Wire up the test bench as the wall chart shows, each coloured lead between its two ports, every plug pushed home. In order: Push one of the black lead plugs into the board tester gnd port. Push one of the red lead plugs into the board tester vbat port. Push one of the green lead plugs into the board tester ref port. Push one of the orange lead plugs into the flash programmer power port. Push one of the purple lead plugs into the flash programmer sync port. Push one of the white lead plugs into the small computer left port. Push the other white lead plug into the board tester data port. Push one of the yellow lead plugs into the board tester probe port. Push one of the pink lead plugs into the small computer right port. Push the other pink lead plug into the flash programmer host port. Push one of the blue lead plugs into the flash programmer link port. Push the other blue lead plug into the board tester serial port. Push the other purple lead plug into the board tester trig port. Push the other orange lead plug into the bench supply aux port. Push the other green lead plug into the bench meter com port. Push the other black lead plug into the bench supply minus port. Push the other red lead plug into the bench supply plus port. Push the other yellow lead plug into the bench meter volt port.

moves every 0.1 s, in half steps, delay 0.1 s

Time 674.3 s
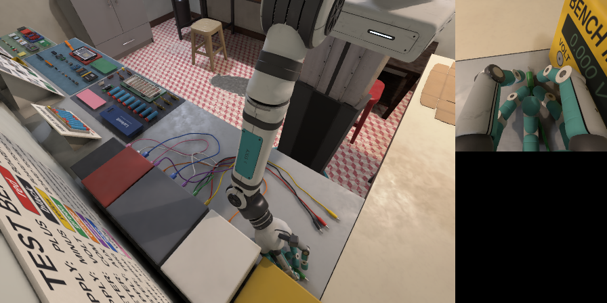C554 R539664272553559439424565497024t500471647i527491646m506508646r512483593l491498646e526531339

Rl502504499
Rm495499499
Rl502504499
hold
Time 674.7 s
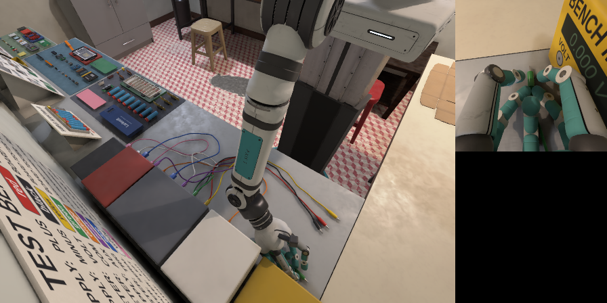C554 R539664272553559439424565497023t500471647i527491646m505507646r512483593l492498646e526531339

hold
hold
R501496503
R501488503
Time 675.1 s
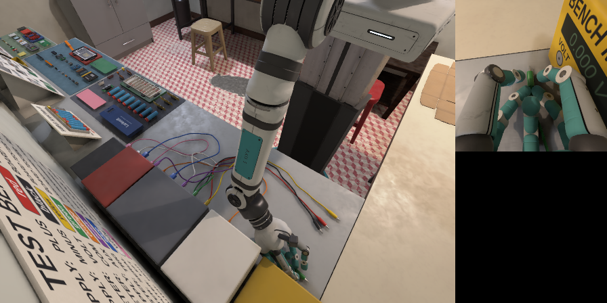C554 R538664272553559439424565497023t500471647i527491646m505507647r512483593l492498646e526531339

R501478503m498496498l503500498
R501470503l504499498
R501472504m499496498
R501480503l502501499
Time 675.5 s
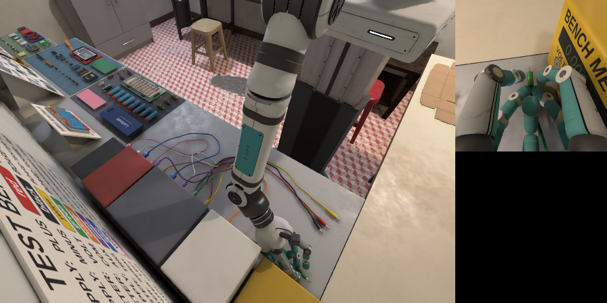C554 R539660272553559439424565497023t500471647i527491646m505506647r512483593l492497646e526527339

R499490502m498499499
hold
hold
hold
R507496504
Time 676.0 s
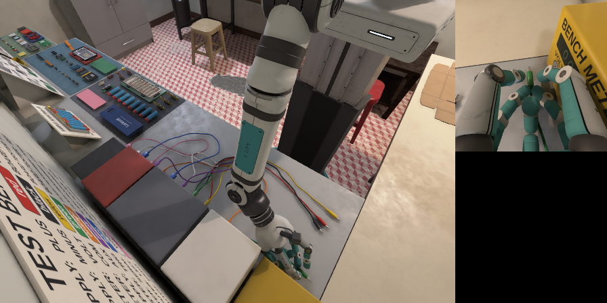C554 R539658272553559439424565497023t500471647i527491646m505507647r512483593l492497647e526525339

R516496508
R528496510
R538496513501500498500
R547496516
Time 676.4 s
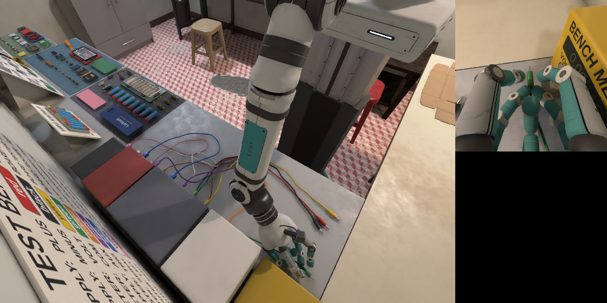C554 R542658273553559439424565497023t500471647i527491646m505507647r512483593l492497647e527524338

R552496520500502500500
R549494523498508499500
R541494529499516497500
R533496534499524497500
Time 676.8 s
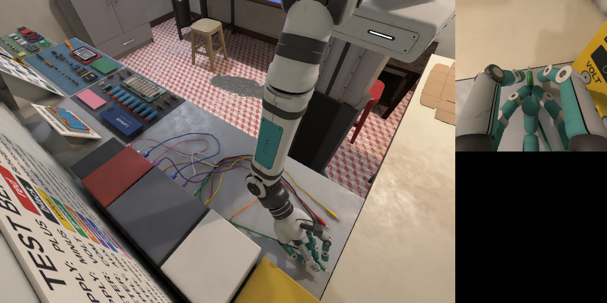C554 R552657277551559437425566499023t500471647i527491646m505507647r512483593l492497647e531521335

R525496538498530499500
R518494540498534499500
R514494541498536499500
R509496537498538499500
